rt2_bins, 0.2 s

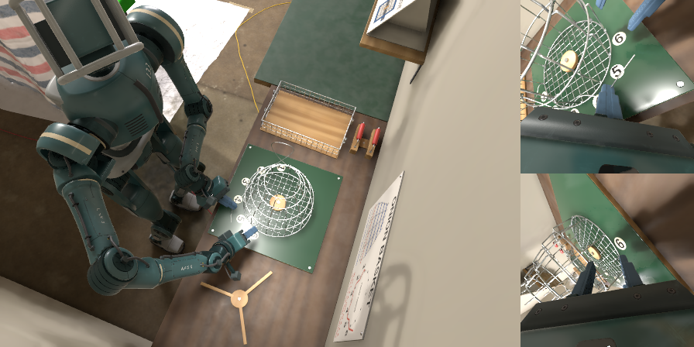R 495 -157 73, 30 73 -62, -50 -43 -75, 44. L 405 -74 45, 70 5 -71, -52 -66 -55, 0. Base. Camera 619 -480 1297, -12 40 -91, 94 35 3

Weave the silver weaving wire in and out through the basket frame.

0 131 129 128 128 127 137 153 128 128 128 126 129 139 255 128 128 128
